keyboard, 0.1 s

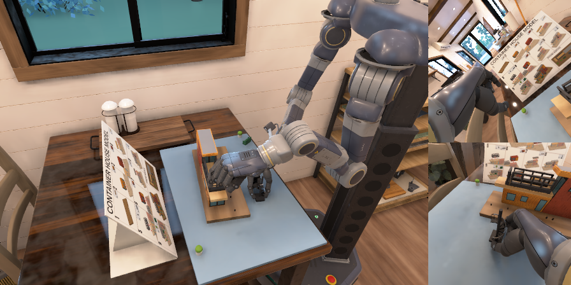R 170 760 690, 5 86 -50, -99 -2 -14, 16, tips 16 24 124, 16 66 125, 7 44 65, -9 41 57, -21 40 52. L 24 541 522, -40 91 -12, 90 42 11, 27, tips 15 -18 124, 15 -75 125, 6 -44 74, -10 -40 66, -22 -39 59. Base. Camera 787, 1 61 80, 100 -1 0

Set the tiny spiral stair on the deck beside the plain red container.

R> r1 x15 ring -1 1 0
